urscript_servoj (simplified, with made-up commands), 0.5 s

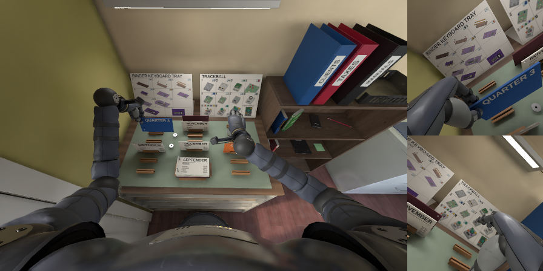R joints 23 33 -51 117 -17 -69 63, 552 -126 191, 47 -1 -88, 88 -1 47, 96, tips 15 -20 119, 21 111 122, 4 114 121, -13 114 118, -28 111 98. L joints 28 18 3 97 20 -94 0, 583 313 204, -10 -4 -99, -99 1 10, 0, tips 15 -38 124, 21 -52 126, 4 -52 125, -13 -47 122, -28 -49 109. Torso joints 864. Base. Head 0 54. Camera 123 1 716, 58 0 -81, 0 -100 0
right: servoj([0.4083, 0.5733, -0.8863, 2.0377, -0.2934, -1.1983, 1.1037])
right: rq_move(0)
right: set_thumb([0.015, -0.020, 0.119])
right: set_index([0.021, 0.111, 0.122])
right: set_middle([0.004, 0.114, 0.121])
right: set_ring([-0.013, 0.114, 0.118])
right: set_little([-0.028, 0.111, 0.098])
left: servoj([0.4869, 0.3079, 0.0480, 1.6854, 0.3461, -1.6393, 0.0074])
left: rq_move(255)
left: set_thumb([0.015, -0.038, 0.124])
left: set_index([0.021, -0.052, 0.126])
left: set_middle([0.004, -0.052, 0.125])
left: set_ring([-0.013, -0.047, 0.122])
left: set_little([-0.028, -0.049, 0.109])
set_torso([0.864])
set_base([0.000, 0.000, 0.0000])
set_head([0.0014, 0.9494])

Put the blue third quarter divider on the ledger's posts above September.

right: servoj([0.3438, 0.3230, -1.0496, 1.8772, -0.9410, -1.1452, 1.3407])
right: set_index([0.021, 0.115, 0.120])
right: set_ring([-0.013, 0.114, 0.117])
left: servoj([0.7354, 0.2155, -0.3200, 1.4885, 0.3577, -1.8052, 0.3173])
left: set_thumb([0.016, -0.050, 0.120])
left: set_index([0.020, -0.043, 0.122])
left: set_middle([0.004, -0.048, 0.123])
set_base([0.000, 0.000, -0.0001])
